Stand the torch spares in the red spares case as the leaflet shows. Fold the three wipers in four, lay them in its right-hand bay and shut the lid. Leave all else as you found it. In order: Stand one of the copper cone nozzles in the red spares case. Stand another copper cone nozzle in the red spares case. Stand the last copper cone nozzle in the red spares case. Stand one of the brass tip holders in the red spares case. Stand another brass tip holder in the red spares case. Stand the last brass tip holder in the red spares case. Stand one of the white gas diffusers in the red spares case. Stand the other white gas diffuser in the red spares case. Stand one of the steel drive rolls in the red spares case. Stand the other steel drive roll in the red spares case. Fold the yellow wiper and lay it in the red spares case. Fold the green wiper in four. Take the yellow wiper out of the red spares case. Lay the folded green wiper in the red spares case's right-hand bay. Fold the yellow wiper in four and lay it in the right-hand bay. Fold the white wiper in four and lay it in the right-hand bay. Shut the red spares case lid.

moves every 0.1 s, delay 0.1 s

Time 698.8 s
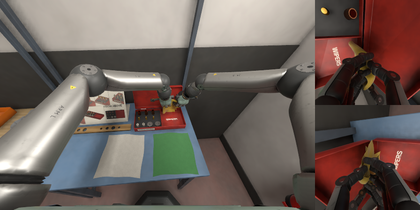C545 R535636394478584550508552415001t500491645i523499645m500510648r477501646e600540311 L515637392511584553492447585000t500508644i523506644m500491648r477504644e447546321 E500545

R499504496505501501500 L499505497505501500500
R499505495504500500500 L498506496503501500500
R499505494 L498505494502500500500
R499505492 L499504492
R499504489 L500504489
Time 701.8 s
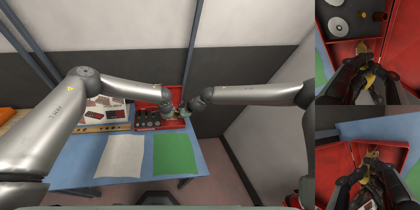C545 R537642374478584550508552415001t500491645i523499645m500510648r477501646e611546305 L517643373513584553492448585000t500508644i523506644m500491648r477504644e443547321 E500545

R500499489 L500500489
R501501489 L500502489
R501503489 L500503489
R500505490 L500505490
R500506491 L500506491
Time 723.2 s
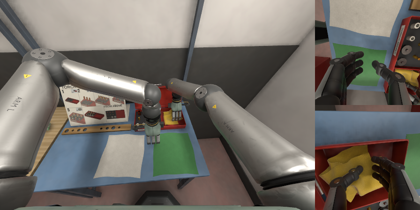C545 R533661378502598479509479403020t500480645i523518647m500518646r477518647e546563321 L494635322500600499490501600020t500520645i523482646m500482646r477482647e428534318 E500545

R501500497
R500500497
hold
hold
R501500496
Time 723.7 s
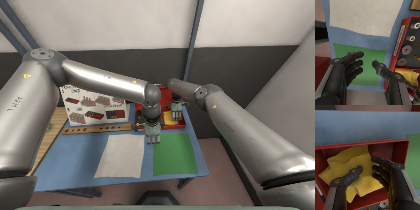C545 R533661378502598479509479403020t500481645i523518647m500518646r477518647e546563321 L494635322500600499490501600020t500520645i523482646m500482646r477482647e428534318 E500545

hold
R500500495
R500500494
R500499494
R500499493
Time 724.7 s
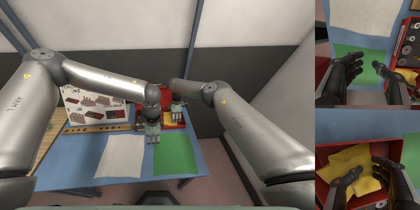C545 R532661374502598479509479403020t500480645i523518647m500518646r477518647e552559322 L494635322500600499490501600020t500520645i523482646m500482646r477482647e428534318 E500545

R499499493
R499499493
R499499493
R499499493
R500500493
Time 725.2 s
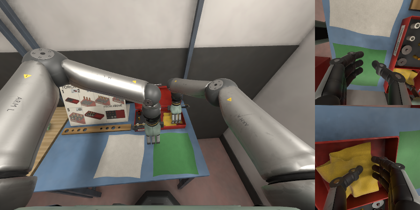C545 R531661371502598479509479403021t500480645i523518647m500518646r477518647e556558322 L494635322500600499490501600020t500520645i523482646m500482646r477482647e428534318 E500545

R499499494
R499499495
R500500496
hold
hold
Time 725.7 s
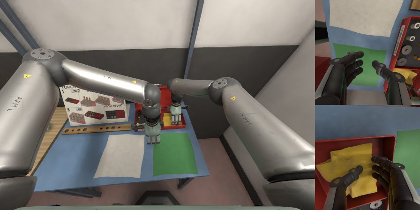C545 R531661370502598479509479403021t500480645i523518647m500518646r477518647e558557323 L494635322500600499490501600020t500520645i523482646m500482646r477482647e428534318 E500545

R500497498t500496500i500503500m500503500r500503500
R500495498501500500500t500492500i500507500m500506500r500507500
R500492498t500489500i500510500m500509500r500510500
R500489499502500501500t500492500
R499486500502500501500t500496500
R499484502503500500500
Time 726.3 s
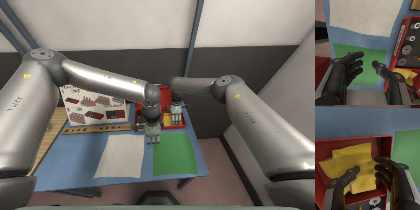C545 R531657370502598481509481402038t500471645i523527647m500527647r477527647e561553323 L494635322500600499490501600020t500520645i523482646m500482646r477482647e428534318 E500545

R497485504504500500500
R496486505504500501500
R496487507504500501500
R496488508504500500500
R495490510505500500500
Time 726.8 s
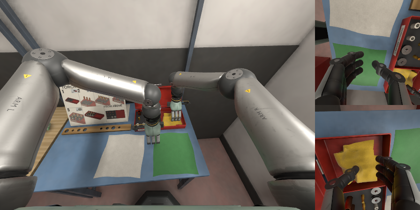C545 R529650374501599488509488401040t500470645i523528647m500528647r477528647e563548322 L494635322500600499490501600020t500520645i523482646m500482646r477482647e428534318 E500545

R495492511505500500500
R495495511504500500500
R495497512504500501500
R496499511504500501500
R497499509504500500500
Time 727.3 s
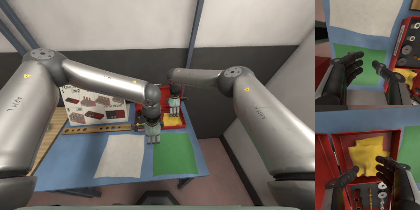C545 R526647381500600496509496401040t500470645i523528647m500528647r477528647e561548322 L494635322500600499490501600020t500520645i523482646m500482646r477482647e428534318 E500545

R498499506503500500500
R498498504502500500500
hold
hold
hold
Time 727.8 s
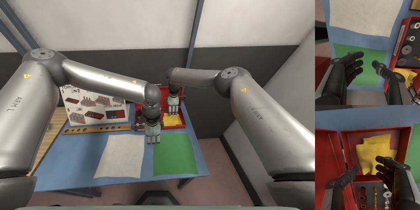C545 R525647384500600500509500400040t500470645i523528647m500528647r477528647e559548322 L494635322500600499490501600020t500520645i523482646m500482646r477482647e428534318 E500545

hold
hold
R500499500
hold
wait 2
R500500498501500500500
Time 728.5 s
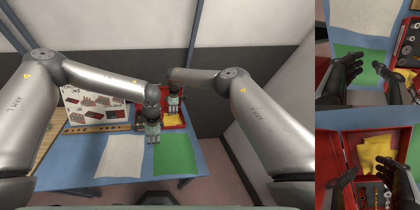C545 R525647384500600500509500400040t500470645i523528647m500528647r477528647e559548322 L494635322500600499490501600020t500520645i523482646m500482646r477482647e428534318 E500545

R500502499502500500500
R500503500502500500500
R500504501503500500500
R500505501503500501500
R500505500503500501500
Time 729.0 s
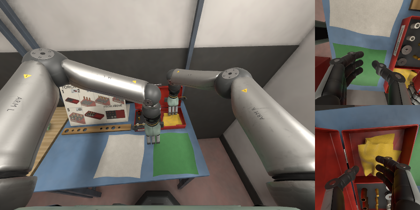C545 R525649386500600504509504401040t500470645i523528647m500528647r477528647e561549322 L494635322500600499490501600020t500520645i523482646m500482646r477482647e428534318 E500545

R500504500503500500500
R500504500503500500500
R499504500504500500500
R499504500504500500500
R499504500503500501500
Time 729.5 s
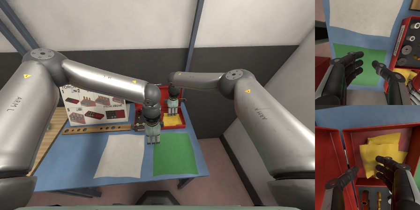C545 R525652387499599510509510401040t500470645i523528647m500528647r477528647e564550322 L494635322500600499490501600020t500520645i523482646m500482646r477482647e428534318 E500545

R500505499
R500505499501500500500
R500505500501500500500
R500504499501500500500
R500504498501500500500
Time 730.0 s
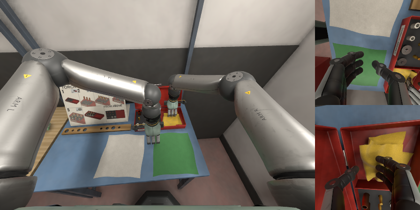C545 R525655387499599512509512401040t500470645i523528647m500528647r477528647e565552322 L494635322500600499490501600020t500520645i523482646m500482646r477482647e428534318 E500545

R500505498
R500505498501500500500
R500504498
R500504498
R500503499501500500500
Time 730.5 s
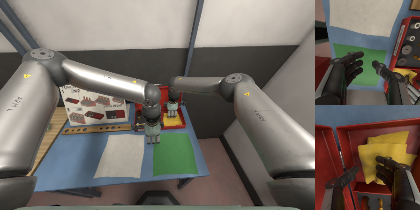C545 R525658387499599513509513401040t500470645i523528647m500528647r477528647e565554322 L494635322500600499490501600020t500520645i523482646m500482646r477482647e428534318 E500545

R500501499
hold
hold
hold
R500500498499500500500
R500501498
